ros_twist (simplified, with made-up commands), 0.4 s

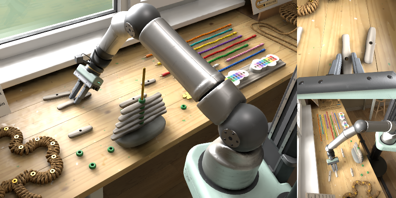R 408 -507 776, 61 31 -73, 45 -89 0, 24. Base. Camera 449 481 1617, -24 -72 -65, -96 26 7

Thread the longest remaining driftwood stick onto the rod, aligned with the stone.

twist: {linear: {x: -0.052, y: 0.003, z: 0.090}, angular: {x: 0.00, y: 0.00, z: 0.00}}
gripper: {position: 0.000}
cmd_vel: {linear: {x: 0.000, y: 0.000}, angular: {z: 0.000}}
